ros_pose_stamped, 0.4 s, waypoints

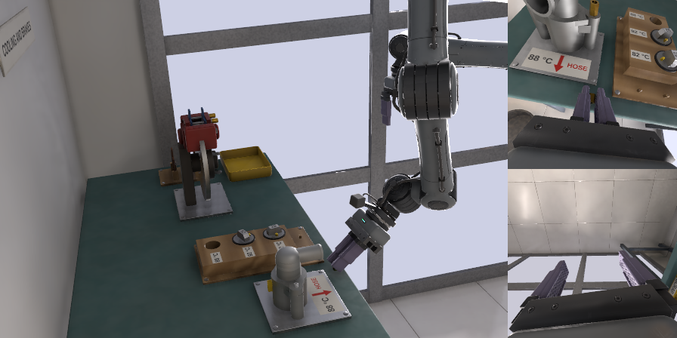R 391 30 180, 0 0 -100, 0 100 0, 94. L 31 454 24, 10 74 -67, 99 -13 0, 14. Base. Camera -894 980 715, 86 -32 -40, -38 -92 -7
right_pose: {position: {x: 0.3912, y: 0.0302, z: 0.1803}, orientation: {x: 0.000, y: 1.000, z: 0.000, w: 0.000}}
right_gripper: {position: 0.0940}
left_pose: {position: {x: 0.0312, y: 0.4540, z: 0.0239}, orientation: {x: -0.687, y: -0.601, z: -0.307, w: 0.269}}
left_gripper: {position: 0.0140}
base: {forward: 0.0000, left: 0.0000, turn_left: 0.000}

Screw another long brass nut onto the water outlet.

right_pose: {position: {x: 0.3911, y: 0.0305, z: 0.1803}, orientation: {x: 0.000, y: 1.000, z: 0.000, w: 0.000}}
left_pose: {position: {x: 0.0096, y: 0.4800, z: 0.1380}, orientation: {x: -0.581, y: -0.724, z: -0.343, w: 0.147}}
left_gripper: {position: 0.0088}
